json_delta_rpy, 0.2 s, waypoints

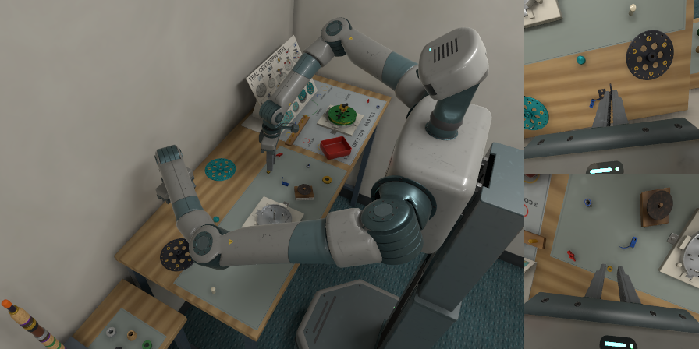R 575 -186 51, 0 0 -100, -25 97 0, 27. L 734 179 70, 1 0 -100, 6 100 0, 6. Base. Camera 84 754 1139, 33 -59 -73, -87 -49 -1

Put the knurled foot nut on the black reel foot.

{"right": {"position": {"x": 0.2, "y": -0.3, "z": -0.2}, "rotation": {"roll": -0.1, "pitch": 0.0, "yaw": -0.1}}, "left": {"position": {"x": -103.1, "y": -75.3, "z": 8.7}, "rotation": {"roll": -0.4, "pitch": 0.8, "yaw": -45.4}, "grip": 0.00}, "base": {"forward": 0.1, "left": -0.3, "turn_left": 0.0}}
